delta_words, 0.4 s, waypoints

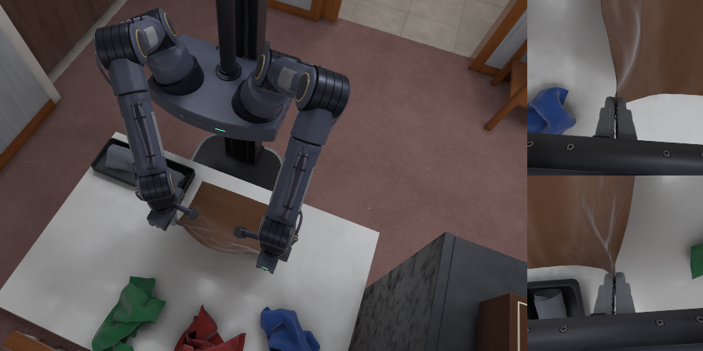R -213 1015 391, 1 100 0, -37 0 -93, 2. L 65 1014 282, 0 100 0, 37 0 93, 2. Base. Camera 1940, 4 88 47, 100 -5 0

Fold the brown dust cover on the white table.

R left 14 down 22 near 34 tipaway 0 close 2 L left 14 down 22 near 35 tipaway 0 close 2 B500500500
